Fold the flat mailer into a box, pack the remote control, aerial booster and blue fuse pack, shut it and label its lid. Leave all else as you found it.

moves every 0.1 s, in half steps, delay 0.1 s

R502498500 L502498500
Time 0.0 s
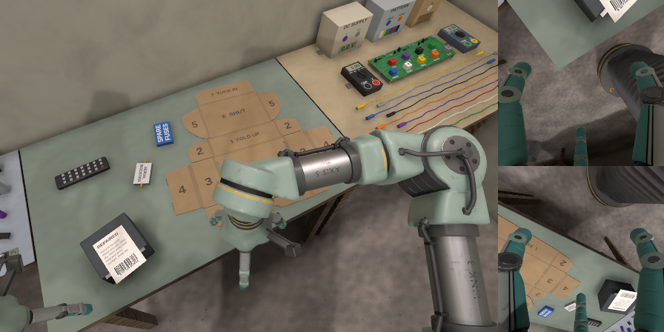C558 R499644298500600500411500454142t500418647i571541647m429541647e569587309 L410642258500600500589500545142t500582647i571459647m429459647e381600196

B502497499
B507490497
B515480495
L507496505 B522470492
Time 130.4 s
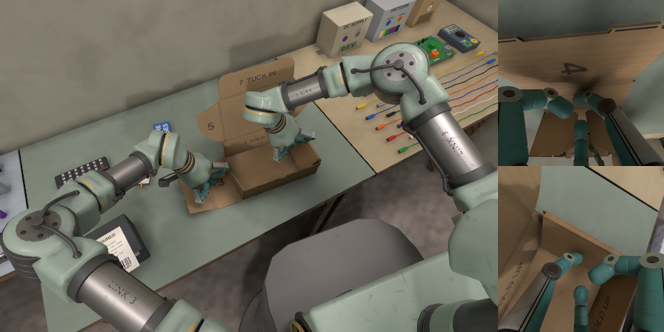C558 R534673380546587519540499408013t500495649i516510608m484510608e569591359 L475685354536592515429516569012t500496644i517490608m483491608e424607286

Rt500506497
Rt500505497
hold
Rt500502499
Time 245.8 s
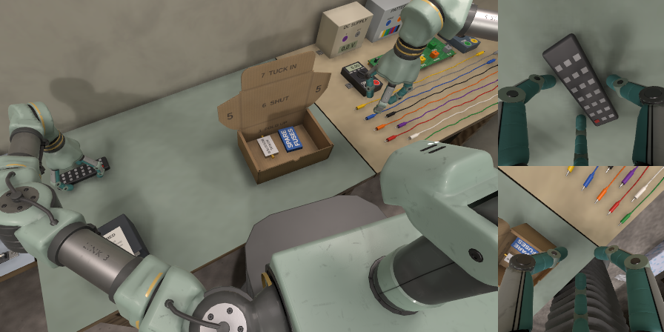C558 R587639391500600500560500420044t500470646i526515646m474515646e649580357 L379684360500600500451500587079t500548647i541476646m459476646e411612297

Lt500496500i497502500m503502500
hold
hold
Lt500495500i496502500m504502500
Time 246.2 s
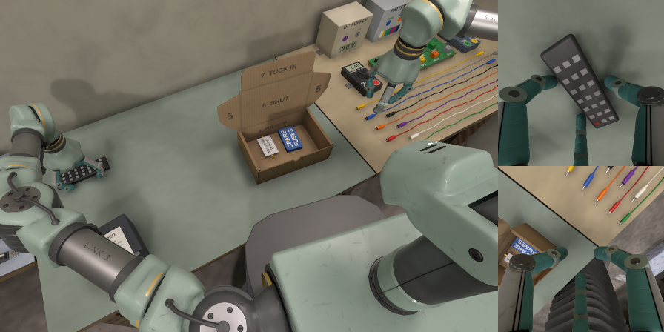C558 R587639391500600500560500420044t500470646i526515646m474515646e649580357 L379685360500600501451499587071t500544647i538478647m462478646e411612298

Lt500495500i496502500m504502500
Lt500495500i496502500m504502500
Lt500498500i496503500m504502500
Lt500500499i496503500m499500500
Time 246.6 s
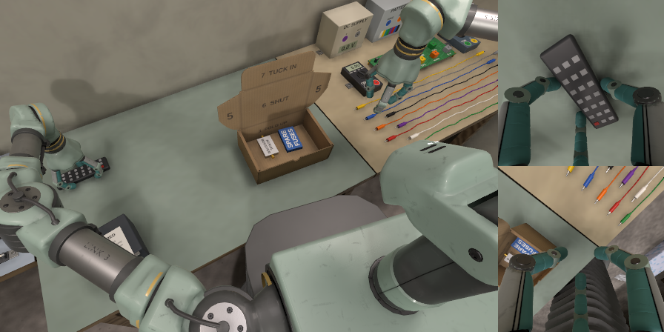C558 R587639391500600500560500420044t500470646i526515646m474515646e649580357 L379685360500600500451500587063t500540647i534480647m466480647e411612298

Li496503500m499500500
Lt500497499i498502499m502502499
Lt500490499i493505498m510506498
Lt500485497i487508496m516510496
Lt500484496i485510495m516510495
Lt500483496i486511495m512511496
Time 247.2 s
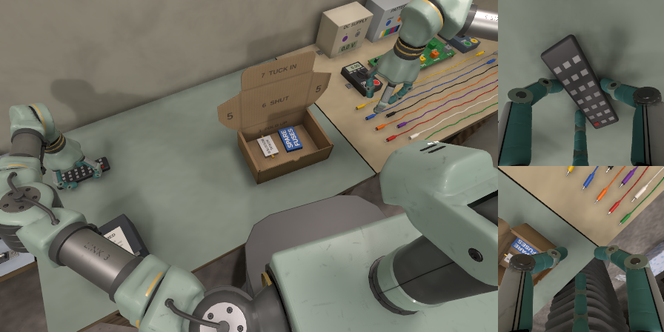C558 R587639391500600500560500420044t500470646i526515646m474515646e649580357 L379685360500600500451500587054t500538647i527481646m473481646e411612298

Li491512496m508511496
Lt500484496i494512497m505511497
Li495512497m505512497
hold
Li496513497m504513497
hold
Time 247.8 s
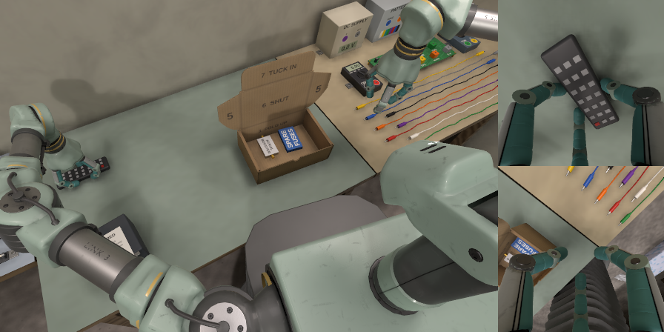C558 R587639391500600500560500420044t500470646i526515646m474515646e649580357 L379685360500600501451499587050t500539647i524483645m475483645e411612298

hold
L503496497i490509496m510509496
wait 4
L503494497i494510496m507510496
L503482497
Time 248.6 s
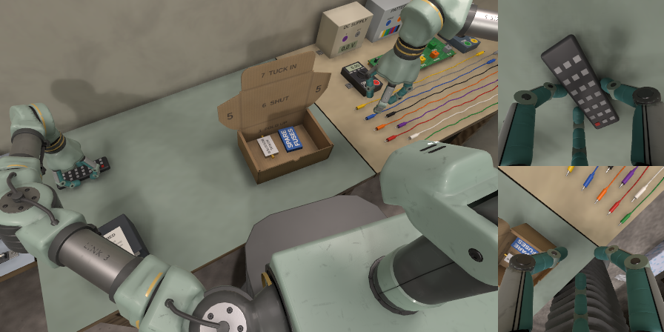C558 R587639391500600500560500420044t500470646i526515646m474515646e649580357 L379685360500600500451499587047t500539647i521482645m478482645e411612297

L503466497
L503448497
L508438498i495511497m505510497
L518436496
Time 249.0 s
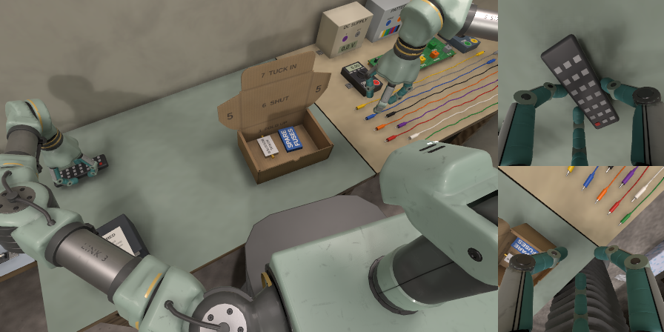C558 R587639391500600500560500420044t500470646i526515646m474515646e649580357 L379679360500600501451499587047t500539647i521483644m478483644e410609296

L532442495
L545454492500502500500i493509497m507509497
L559466491
L579472489e492472471
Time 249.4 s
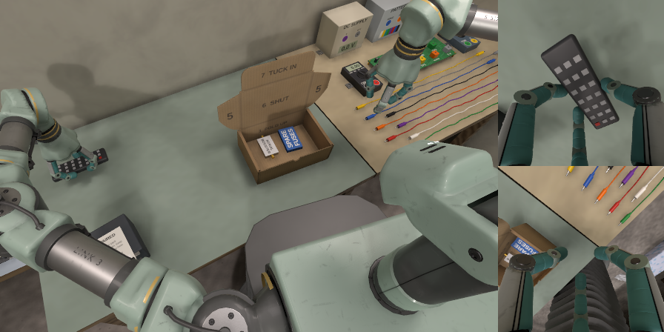C558 R587639391500600500560500420044t500470646i526515646m474515646e649580357 L384672360500600501451499587047t500539647i521482645m478482644e409605294

L597474487500502500500e492474471
L619472484500504500500e492476473
L633470483
L642470485500504500500
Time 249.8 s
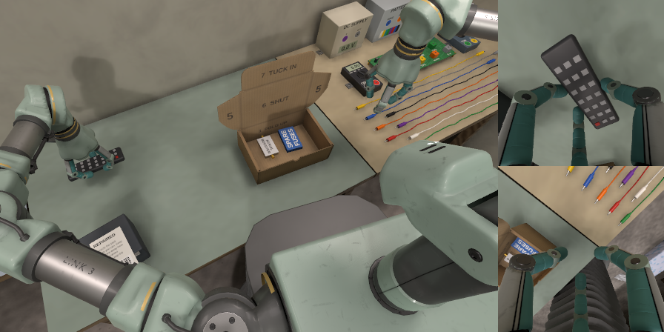C558 R587639391500600500560500420044t500470646i526515646m474515646e649580357 L399668358499600501452499588047t500539647i521482645m478482644e407601288

L645472488
L645474490500504498500
L646478494500504498500
L647480498500504498500
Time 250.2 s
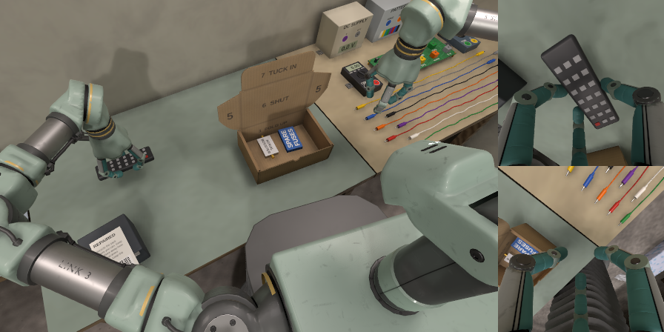C558 R587639391500600500560500420044t500470646i526515646m474515646e649580357 L424664356499600501454499589047t500539647i521482645m478482644e407598287

L648482502498504498500
L648484504
L649486506500504500500
L647488506500504500500
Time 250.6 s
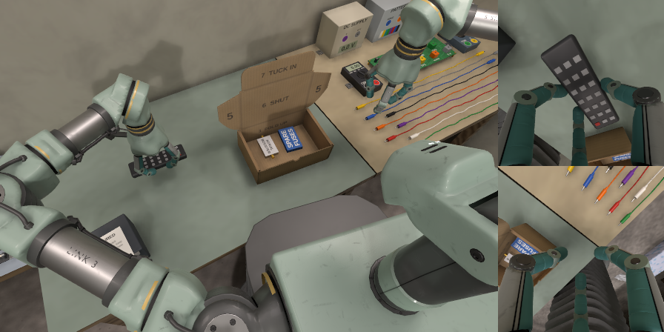C558 R587639391500600500560500420044t500470646i526515646m474515646e649580357 L444662357499600500456500590047t500539647i521482645m478482644e410597294

L647488506
L647488508500504498500
L647488508500504498500e565490592
L646490513500504498500
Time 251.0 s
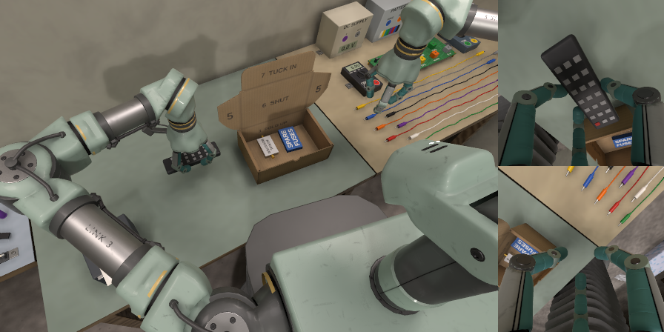C558 R587639391500600500560500420044t500470646i526515646m474515646e649580357 L470661359499600500458500591047t500539647i521482645m478482644e420595310

L646490519500504500500
L643492528502504500500
L641494536502504500500
L637498545502504498500
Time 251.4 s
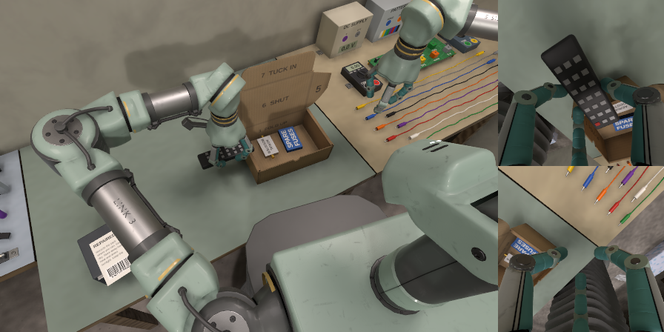C558 R587639391500600500560500420044t500470646i526515646m474515646e649580357 L492660363499600500460500591047t500539647i521482645m478482644e434594325

L634500552500504498500
L629500557500504498500
L621500557500504500500
L605500550
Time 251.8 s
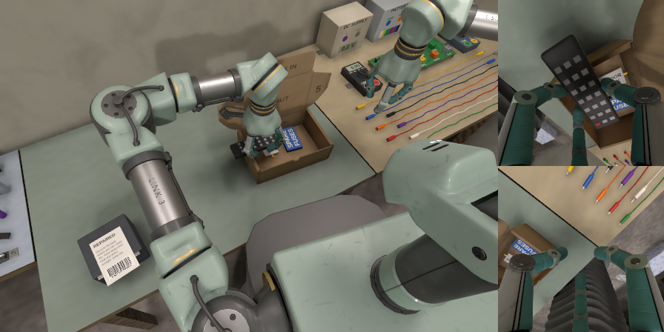C558 R587639391500600500560500420044t500470646i526515646m474515646e649580357 L513660372499600499462500592047t500539647i521482645m478482644e452595337

L585502543502502500500
L567504532
L551510526502502500500
L537522518
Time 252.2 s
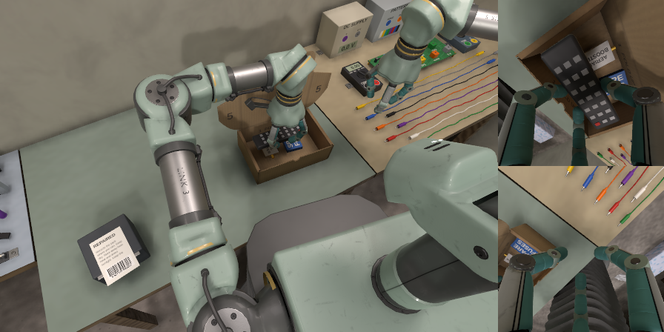C558 R587639391500600500560500420044t500470646i526515646m474515646e649580357 L525661378499600500463500593047t500539647i521482645m478482644e465596343

L525536513
L514550507
L506560501
L502568498
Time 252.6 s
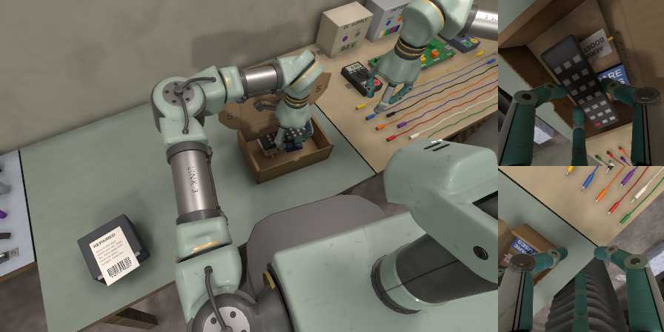C558 R587639391500600500560500420044t500470646i526515646m474515646e649580357 L529668380499600500463500593047t500539647i521482645m478482644e468600345

L500572498
L497564497
L498550498
L498528498
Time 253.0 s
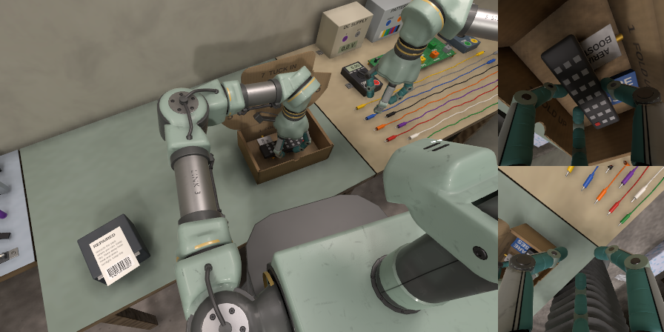C558 R587639391500600500560500420044t500470646i526515646m474515646e649580357 L529679380499600500463500593047t500539647i521482645m478482644e469607345

L500514498
hold
hold
Lt500487497i495507497m505507497
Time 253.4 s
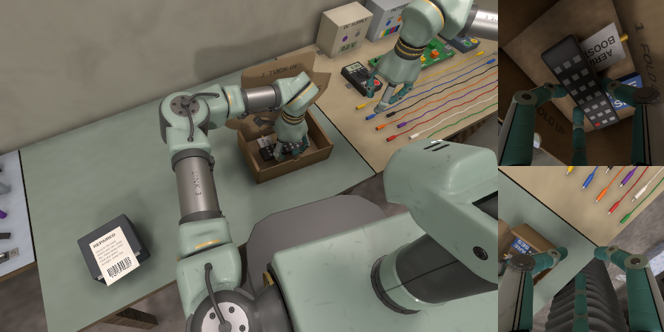C558 R587639391500600500560500420044t500470646i526515646m474515646e649580357 L529681380499600500463499593047t500539647i521482645m478482644e469609346

Lt500496499i498503499m502502499
Lt500501500i501500500m499500500
Lt500502500i502499500m498499500
Lt500503500i503499500m497499500
Lt500504500i504498500m496498500
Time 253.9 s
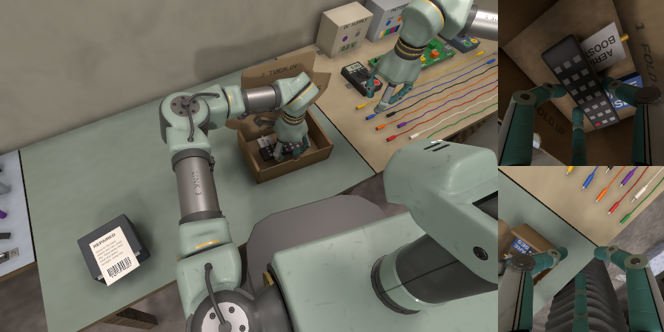C558 R587639391500600500560500420044t500470646i526515646m474515646e649580357 L529681380499600500463499593052t500542647i523481645m477481644e469609346

Lt500508499i514495501m486495501
Lt500505500i513497502m487497502
Lt500499500i511498502m489498502
Lt500497500
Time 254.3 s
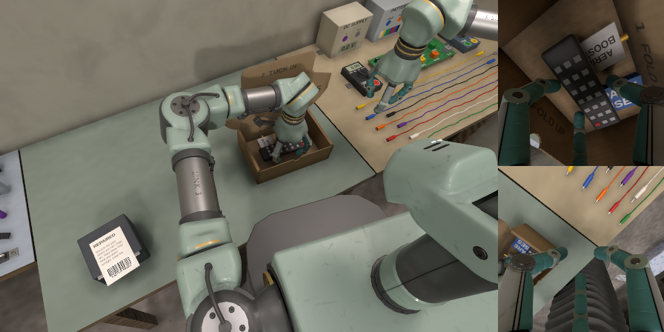C558 R587639391500600500560500420044t500470646i526515646m474515646e649580357 L529681380499600500463500593071t500548646i534478646m465478646e469609346

Li503500500
hold
Lm499500500
hold
L497494497
L497484497
L499466496
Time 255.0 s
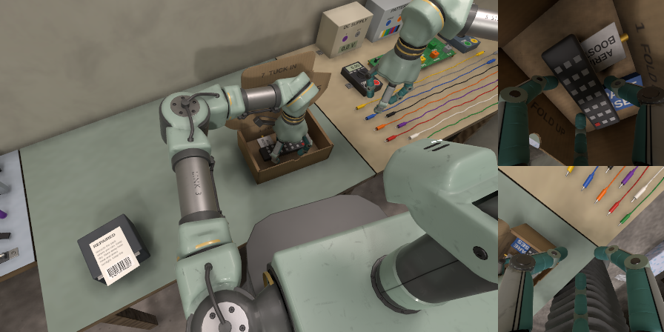C558 R587639391500600500560500420044t500470646i526515646m474515646e649580357 L529681380499600500463500593073t500545646i538477647m462477647e469609346

L500440498
L500418498
L499408496
L496408493500504500500t500496500i497502500m503503500
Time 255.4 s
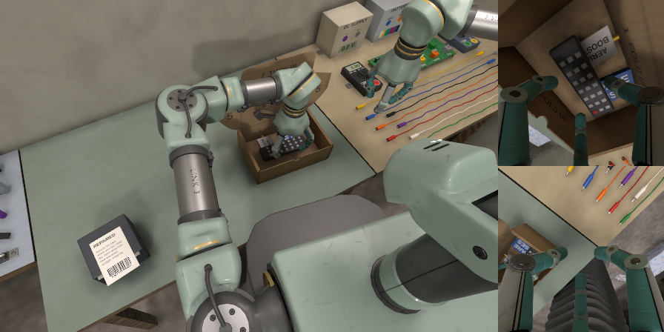C558 R587639391500600500560500420044t500470646i526515646m474515646e649580357 L529672380499600500463499593073t500545646i538477647m462477647e468604345

L488416484500510500500t500488500i490506500m510506500
L478426476500518500500t500488500i490506500m510506500
L468440468500524498500t500492500i493504500m506504500
L459450462500530500500t500496499i494503498m506503498
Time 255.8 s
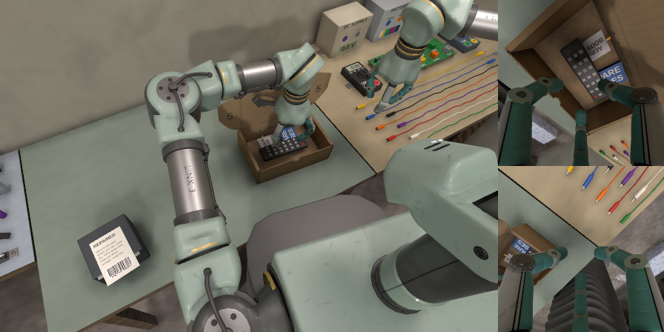C558 R587639391500600500560500420044t500470646i526515646m474515646e649580357 L527659378499600500468499595053t500534646i530482647m470483647e467595343

L448456458500538500500t500497500i497502500m503502500
L437458455500544500500t500497499i496503499m504502499
L425458457500548500500t500493498i491505497m509505497
L417460459498550500500t500499500i499501500m502501500
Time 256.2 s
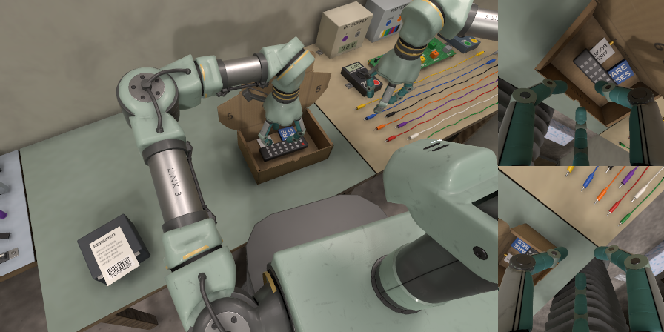C558 R587639391500600500560500420044t500470646i526515646m474515646e649580357 L517652371500600501491499600041t500529645i524486645m476486645e456588337

L412462464498550500500t500495499i494503498m506504498
L408462465498552500500t500503502i504498502m496498502
L408462465500552500500
L410460465500552500500m495497502
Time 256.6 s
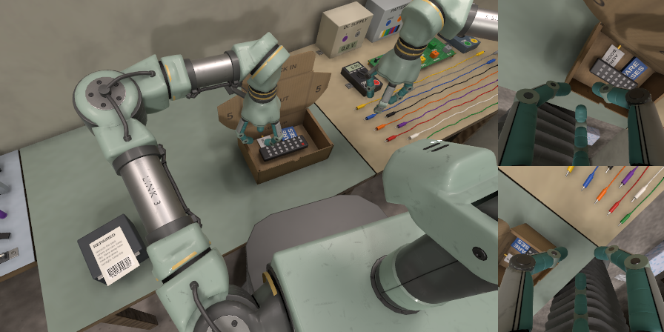C558 R587639391500600500560500420044t500470646i526515646m474515646e649580357 L504646366500600500519500598040t500529646i524486646m476486646e444583329

L416460463500548500500
L425460465500544500500
L441468472500536500500
L456474477500528500500
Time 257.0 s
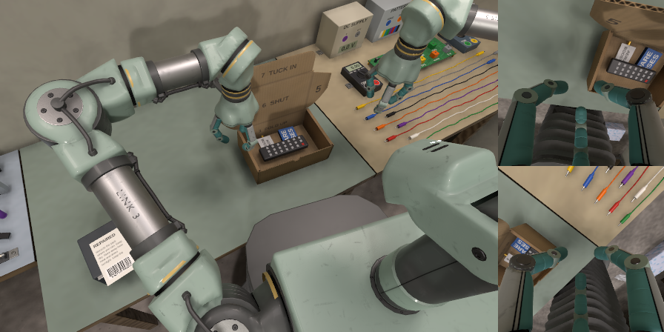C558 R587639391500600500560500420044t500470646i526515646m474515646e649580357 L491640361500600501542499591044t500530647i526485646m474485647e434579319

hold
L486490493
hold
hold
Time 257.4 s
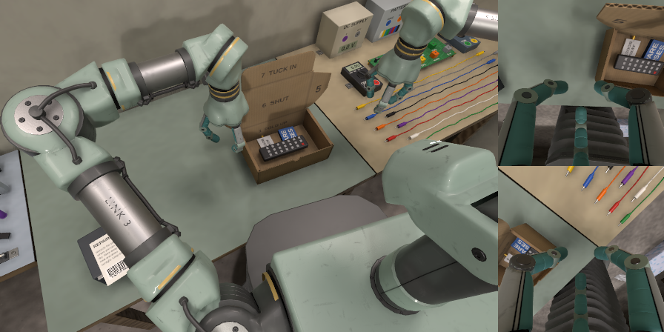C558 R587639391500600500560500420044t500470646i526515646m474515646e649580357 L488639360500600501549500587044t500530647i526485646m474485647e432578317

hold
hold
hold
L497500497
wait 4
B499496501
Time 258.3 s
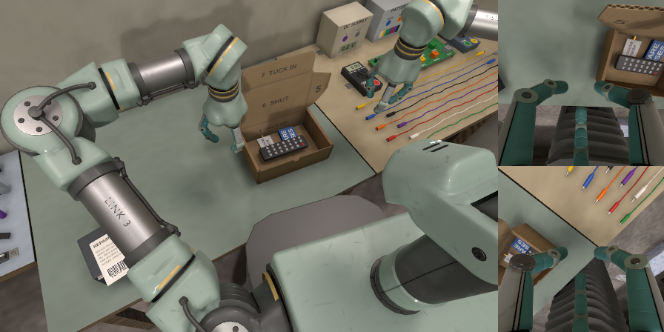C558 R587639391500600500560500420044t500470646i526515646m474515646e649580357 L488639360500600500549500587044t500530647i526485646m474485647e432578317

B496486505
B493471511
B489457516
B487447520
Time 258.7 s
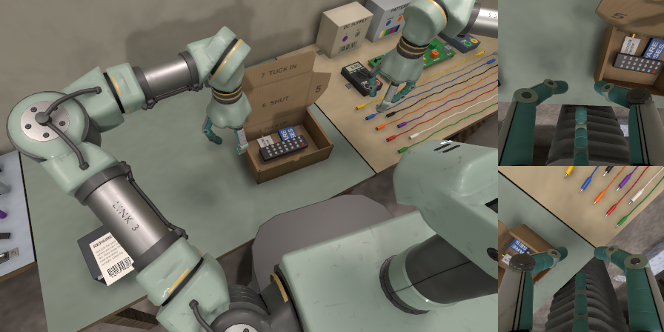C558 R592639392501600500563500422044t500470646i526515646m474515646e657580360 L494639358501600501546499589044t500530647i526485646m474485647e441578314

B485442521
B486442521
B487447519
B490458516
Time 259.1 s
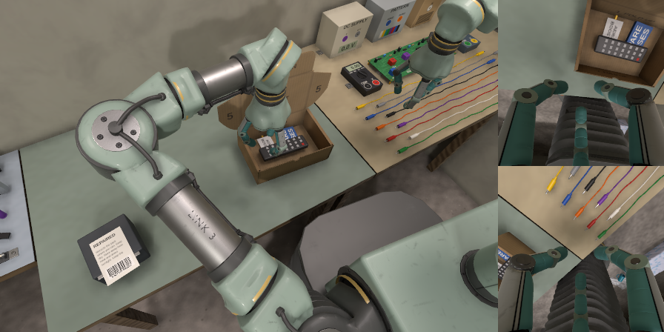C558 R611639396499600500567500426044t500470646i526515646m474515646e674580367 L515639357500600501541500591044t500530647i526485646m474485647e461578309

B493472511
B497488505
L490498494500502500500
L493498495
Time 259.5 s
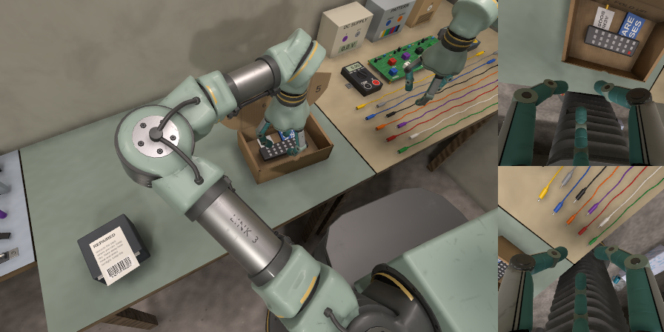C558 R615639398500600500568500427044t500470646i526515646m474515646e679579371 L520639357500600500539500592044t500530647i526485646m474485647e468578307

hold
hold
hold
hold
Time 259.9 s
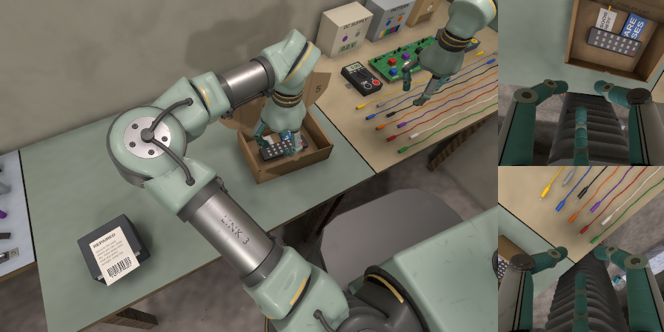C558 R614639398500600500568500427044t500470646i526515646m474515646e679580370 L519639357500600500540500592044t500530647i526485646m474485647e468578308

hold
hold
hold
R497496497 L497496497
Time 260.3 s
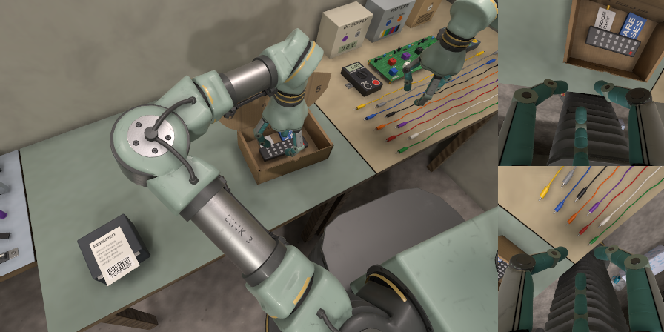C558 R614639398500600500568500427044t500470646i526515646m474515646e680580370 L519639357499600500540500592044t500530647i526485646m474485647e468578308

R487492497500496500500 L488492501500502500500
R471488498500492500500 L474484502
R442478498500484500500 L446474508500506500500
R414470499500478500500 L421464513500508500500
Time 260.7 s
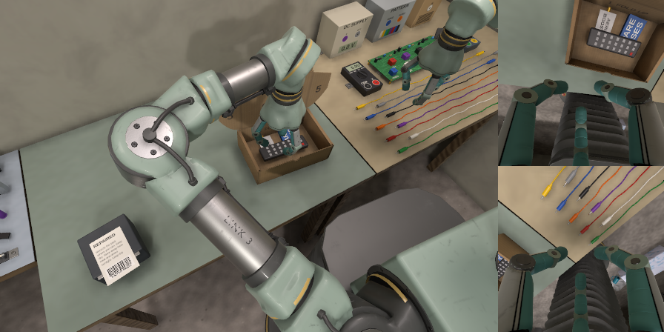C558 R612638398500600500570500429044t500470646i526515646m474515646e678579371 L517638357499600500541500591044t500530647i526485646m474485647e468577307

R389460498500472500500 L398454519502512498500
R375456499500468500500 L386448521502514498500
R369454498500466502500 L382446530502514498500
R367454501500464502500 L385452544500514500500
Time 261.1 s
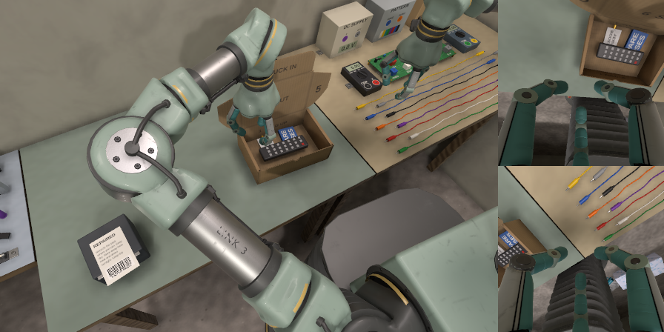C558 R593632398500600500581500442044t500470646i526515646m474515646e660573376 L500630361501600500547499588044t500530647i526485646m474485647e464574299

R366458507500464502500 L401466569500514500500
R369464517500462502500 L424482593500514500500
R373476536500464502500 L450498605500512500500
R381490555500464502500 L470510607500510502500
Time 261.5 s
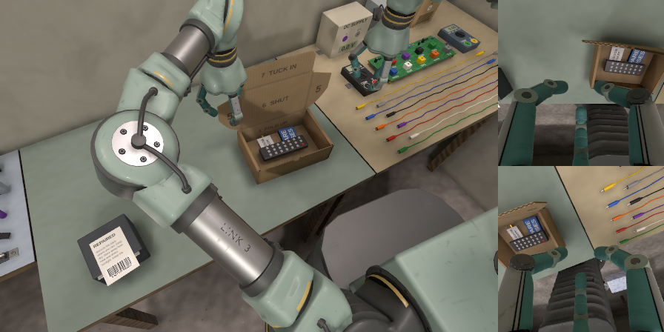C558 R572626401500600499591500459044t500470646i526515646m474515646e640569378 L486626374502600500553499585044t500530647i526485646m474485647e468573305

R397504570500468502500 L487514589500508502500
R413512577502470502500 L494512567502506502500
R435514568502478502500 L500506539
R456510551502484502500
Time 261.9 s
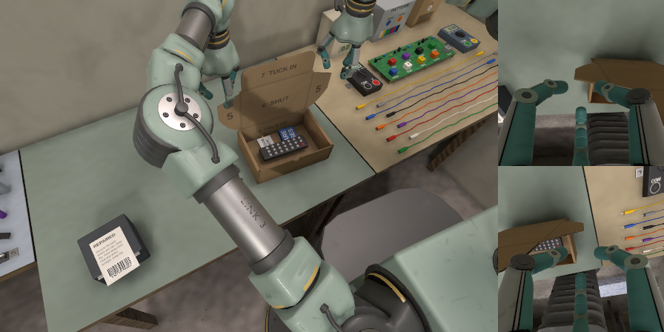C558 R558627411500600499596500473044t500470646i526515646m474515646e624571378 L484629385501600500556500583044t500530647i526485646m474485647e475575314

R475506528502490502500
hold
hold
R502498500
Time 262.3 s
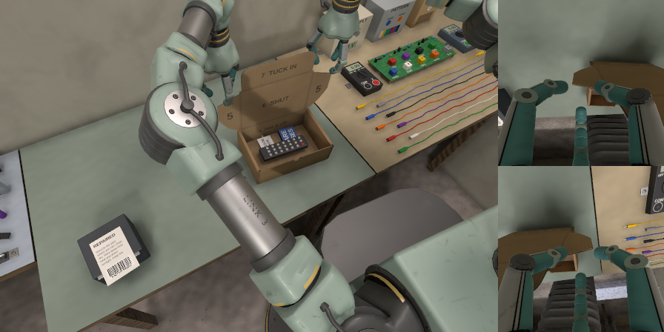C558 R554629416499600500598501479044t500470646i526515646m474515646e614574378 L484629387501600500557499582044t500530647i526485646m474485647e477576316

L502498498
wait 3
R505496497 L503496497
hold
hold
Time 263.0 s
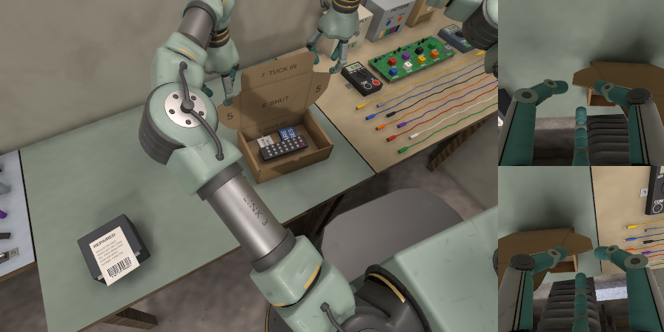C558 R554629416499600500598501479044t500470646i526515646m474515646e615574378 L484629387501600500557499582044t500530647i526485646m474485647e477576316

hold
hold
R500508502500496500500 L504508499
R501518504500490498500t500504500i497498500m503499500 L504518501500498502500t500495500i497502500m504502500
R499530504500488498500t500505500i496498500 L506530501t500494500i496502500
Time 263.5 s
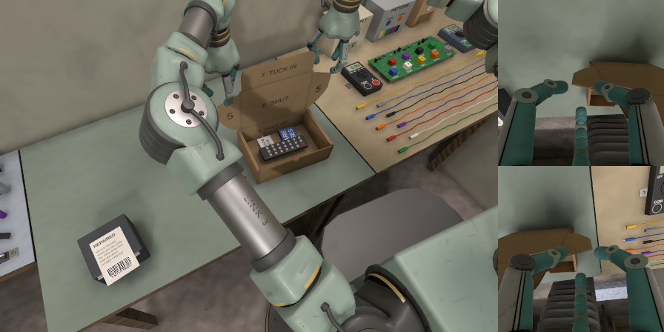C558 R554629416499600500598501479044t500470646i526515646m474515646e615574378 L484629387501600500557499582044t500530647i526485646m474485647e477576316

R500538502i496498500m503498500 L504538501m504502500
R502542498t500503500i497498500m503498500 L503540497t500497499m503502499
R503542495t500502499i497498499 L503542495t500494497i493504497m508505497
R503538495t500507498i492495497m508496498 L503538495t500501500i499501500m501501500
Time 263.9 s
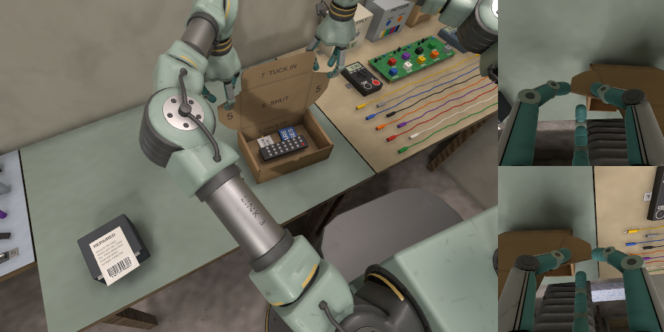C558 R554635417500600499599500484035t500475646i522513646m477513646e614577379 L484635388500600500556499583033t500524646i522487646m478488646e475578317

R503532495t500504500i496498500m503498500 L503532495t500497501i498501501m502501501
R505522493m503499501 L505522493i499501502m501501502
R506512490t500502501i499499501m502499501 L504510491t500496501i497502501m503502501
Rt500503501i497498501m503498501 Lt500495500i496502500m504502500
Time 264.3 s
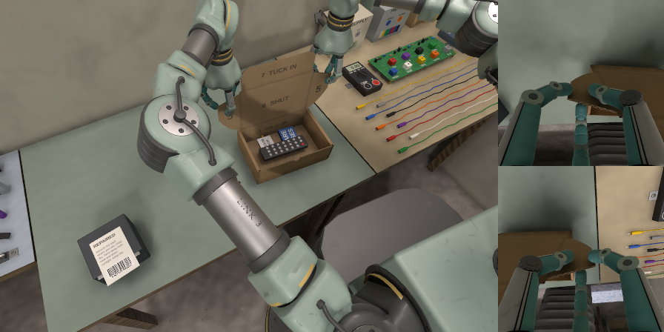C558 R554640416500600499599500484025t500479646i517510646m481511646e615580381 L484640387500600500556499583026t500520647i519489647m481490647e474582316

Rt500504500m504498500 L505498493t500494500i495503500m505503500
Rt500504500i496498500m504498500 Lt500494500i495503500m505503500
Rt500505500i495497500m505497500 Lt500494500i495503500m505503500
Rt500504500 Lt500494500i495503500m505503500
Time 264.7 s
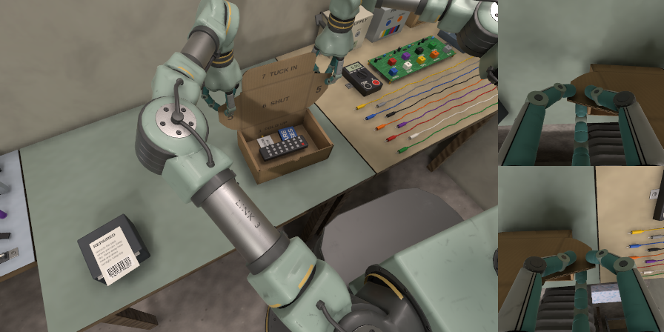C558 R554641416500600500599500484016t500484646i514508647m486509647e616580381 L485641386500600501556499583015t500514647i514492647m487493647e473582316

Rt500505500i496498500m504497500 Lt500494500i495503500m505503500
Rt500505500i495497500m505497500 Lt500498499i494503499m505503499
Rt500505500i495497500m505497500 Lt500500499i494503499m502501499
Rt500505500i495497500m500500499 Li494503499
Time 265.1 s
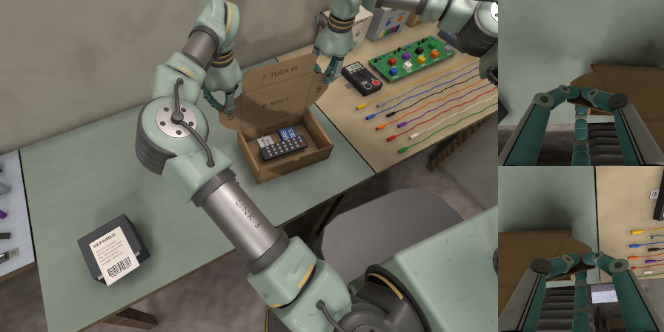C558 R554641416500600500599500484005t500491647i509505647m490506648e616580381 L485641386500600501556499583005t500510647i509495647m490495648e473582316

Rt500501499i497499498m503498498 Lt500498499i498501499m503502498
Rt500505497i492496495m510494494 Lt500493497i493503495m510505495
Rt500509494i487493491m516491491 Lt500488495i487506491m516509491
Rt500510494i486493491m516491490 Lt500487493i483508488m519510488
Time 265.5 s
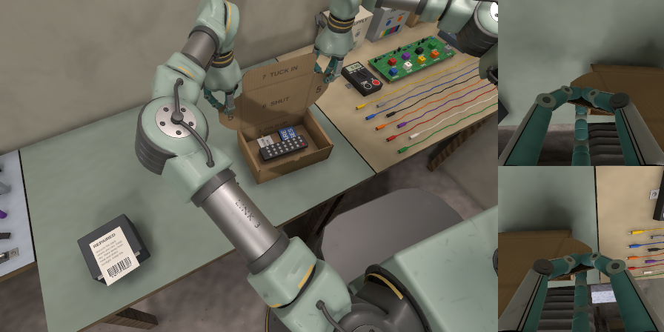C558 R554641416500600499599500484001t500492646i507503646m491505647e616580381 L485641386500600500556499583001t500508646i507497646m491495647e473582316

Ri487494492m515491491 Li485508490
Li485507490m517511488
R503496495502502500500 L501496496500498500500i485507491
R504496491500514502500 L504496491502486498500
R507496484501528506500 L507496486503472495500
R510496479500540508500 L510496481505462495500
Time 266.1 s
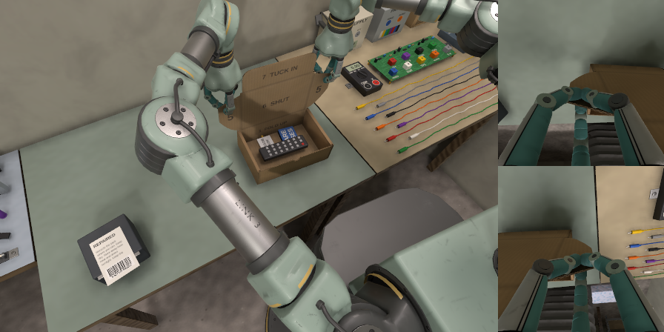C558 R554641415500600500598500481000t500493645i507503646m491505646e618580381 L485641386501600501553499585000t500507646i506498646m492495647e472582315

R509498475500544508500 L514498479505456493500
R509498475498546509500 L516498478505454493500i485506491m517511489
R507498474498546509500 L516498478505454493500
R503498475496548509500t500510495i485495491m515489490 L516498480505454493500i485505491m516512489
